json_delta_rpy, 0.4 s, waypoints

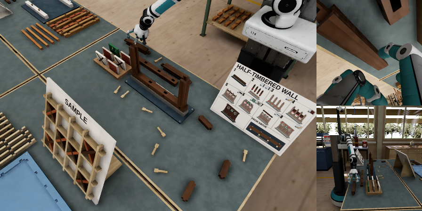R 309 -748 79, 2 -47 -88, 4 -88 47, 85, tips 0 28 99, 37 -12 146, 36 50 146, -36 49 147, -37 -12 147. Base. Camera 1118 219 1007, -43 -41 -81, -68 73 -1

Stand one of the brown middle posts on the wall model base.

{"arm": {"position": {"x": 0.0, "y": 1.4, "z": -51.2}, "rotation": {"roll": 0.1, "pitch": 0.0, "yaw": 0.0}, "thumb": {"thumb_x": 0.0, "thumb_y": -0.1, "thumb_z": 0.1}, "index": {"index_x": 0.0, "index_y": -0.1, "index_z": -0.1}, "middle": {"middle_x": 0.0, "middle_y": 0.3, "middle_z": 0.7}, "little": {"little_x": -0.6, "little_y": 0.0, "little_z": -0.1}}, "base": {"forward": 0.0, "left": 0.1, "turn_left": 0.0}}
